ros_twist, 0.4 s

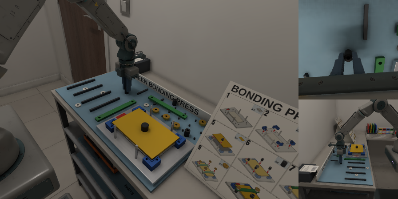R 603 114 860, 0 0 -100, -1 -100 0, 18. Base. Camera 121 -455 1323, 62 54 -58, 69 -72 7

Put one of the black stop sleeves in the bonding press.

twist: {linear: {x: -0.059, y: -0.054, z: 0.083}, angular: {x: 0.00, y: 0.00, z: -0.01}}
gripper: {position: 0.000}
cmd_vel: {linear: {x: 0.000, y: 0.000}, angular: {z: 0.000}}
